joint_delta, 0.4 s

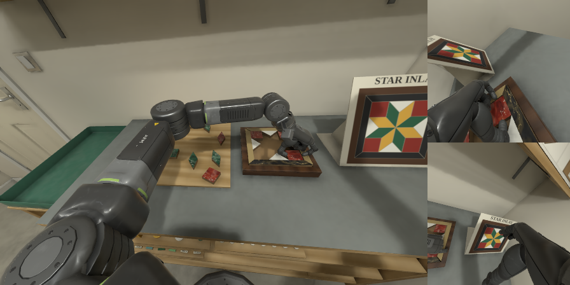R joints 133 18 -83 56 -95 95 -142, 599 -116 1229, 0 0 -100, 100 0 0, 96, tips 15 -12 123, 21 106 124, 4 106 125, -13 107 122, -28 104 102. L joints 98 31 -90 84 96 -53 -10, 582 48 880, 0 -1 -100, -49 87 -1, 32, tips 16 -14 110, 16 -77 109, 6 -45 62, -10 -41 56, -22 -42 51. Torso joints 198. Base. Head 36 35. Camera 136 53 1289, 58 48 -66, 58 -81 -8

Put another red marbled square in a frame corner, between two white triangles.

R501501500503500501502500 L513543511552512473489509t500503503i499487507m500502507r500501506l500500503 B500500500
